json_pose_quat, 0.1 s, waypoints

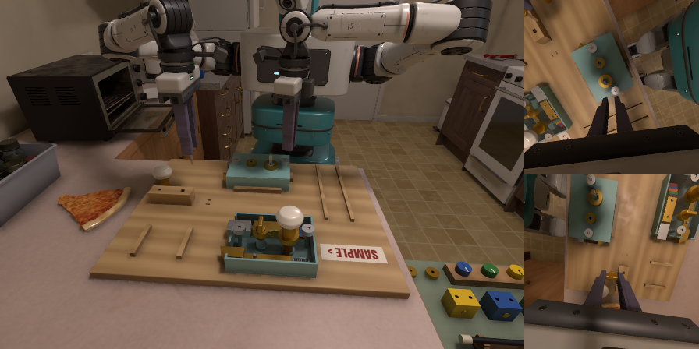R 445 -191 1047, 1 -1 -100, 99 14 1, 27. L 345 26 1028, 0 -1 -100, -99 16 0, 15. Base. Camera 968 95 1331, -83 -18 -53, -22 98 0
{"right": {"position": [0.445, -0.191, 1.047], "rotation": [0.005, 0.656, 0.755, 0.000], "gripper": 0.027}, "left": {"position": [0.345, 0.026, 1.028], "rotation": [0.002, 0.649, -0.760, 0.002], "gripper": 0.015}, "base": [0.000, 0.000, 0.000]}

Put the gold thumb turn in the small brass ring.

{"right": {"position": [0.411, -0.148, 1.043], "rotation": [0.000, 0.656, 0.755, -0.002], "gripper": 0.017}, "left": {"position": [0.343, 0.069, 1.026], "rotation": [0.001, 0.646, -0.763, 0.000]}}
